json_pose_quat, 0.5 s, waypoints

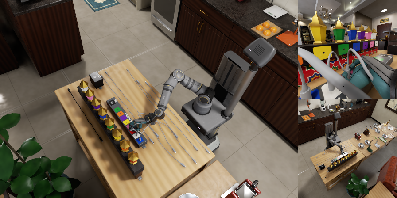R 653 -78 48, 73 28 -62, 50 -85 19, 0, tips 21 35 88, 15 51 93, 6 37 53. Base. Camera 1070 573 1444, -38 -47 -80, -82 57 5
{"arm": {"position": [0.653, -0.078, 0.048], "rotation": [0.026, -0.858, -0.277, -0.432], "gripper": 0.000, "thumb": [0.021, 0.035, 0.088], "index": [0.015, 0.051, 0.093], "middle": [0.006, 0.037, 0.053]}, "base": [0.000, 0.000, 0.000]}

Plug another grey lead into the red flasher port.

{"arm": {"position": [0.651, -0.075, 0.041], "rotation": [0.099, -0.804, -0.409, -0.420], "gripper": 0.001, "thumb": [0.020, 0.057, 0.070], "index": [0.023, 0.021, 0.067]}}
